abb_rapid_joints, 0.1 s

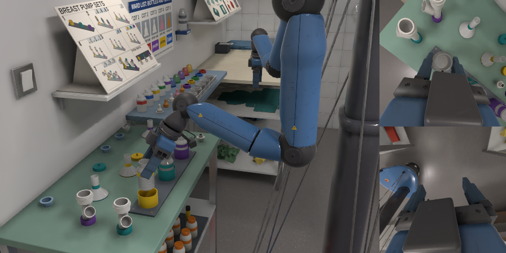R joints 68 28 81 0 -109 -68, 275 -690 956, 0 0 -100, 0 -100 0, 94. L joints -8 -10 120 -20 -82 35, 470 239 944, 49 28 -83, 50 -87 0, 47. Torso joints 753. Base. Camera 44 1126 1485, 28 -88 -39, -95 -30 -2
T_ROB_R: MoveAbsJ [67.6,27.6,81.0,0.0,-108.6,-67.6], vmax, fine, tool0;
T_ROB_R: g_MoveTo 94.0;
T_ROB_L: MoveAbsJ [-7.9,-10.0,120.2,-20.3,-82.3,35.4], vmax, fine, tool0;
T_ROB_L: g_MoveTo 47.4;
Set_torso [753.4];
Set_base [0.0,0.0,0.0];

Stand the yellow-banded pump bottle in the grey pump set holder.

T_ROB_L: MoveAbsJ [-8.1,-10.7,119.5,-20.5,-81.3,36.1], vmax, fine, tool0;
T_ROB_L: g_MoveTo 42.0;
Set_base [-0.1,0.1,0.0];
